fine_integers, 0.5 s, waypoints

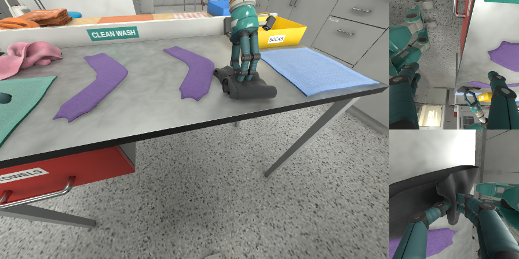R 487 -236 844, -53 2 -85, -85 4 53, 6, tips 0 -14 146, 12 9 147, -12 10 148. L 362 240 902, 0 -58 -81, 100 0 0, 126, tips 0 75 145, 12 -74 147, -12 -74 147. Base. Head -15 50. Camera 182 -20 1033, 62 -17 -77, -26 -97 0
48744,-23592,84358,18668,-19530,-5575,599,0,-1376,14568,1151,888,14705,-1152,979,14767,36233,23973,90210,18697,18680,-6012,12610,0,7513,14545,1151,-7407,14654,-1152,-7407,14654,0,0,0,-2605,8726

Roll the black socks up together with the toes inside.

50264,-23636,84572,19664,-20465,-4077,2703,0,-2277,14519,1152,2140,14653,-1152,2140,14634,36241,23986,90204,18697,18680,-6013,12610,0,7514,14544,1151,-7407,14654,-1151,-7407,14654,7,-5,0,-2604,8711
